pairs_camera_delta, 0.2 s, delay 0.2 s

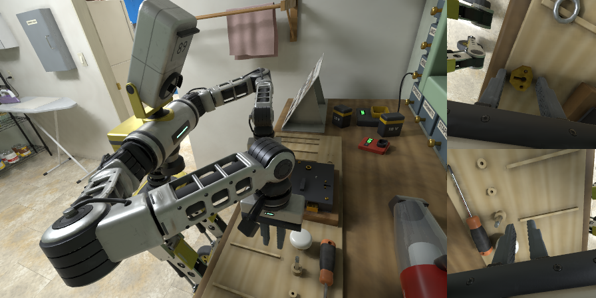R 106 193 485, 14 84 52, -91 -10 39, 18. L 153 72 836, 14 84 52, 97 0 -25, 45. Base. Camera 539, -14 -84 -52

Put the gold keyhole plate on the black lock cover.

R: position x=+0 y=+0 z=+0 | L: position x=+0 y=+0 z=+0 grip=-45 | base forward=+0 left=+0 turn_left=+0.0
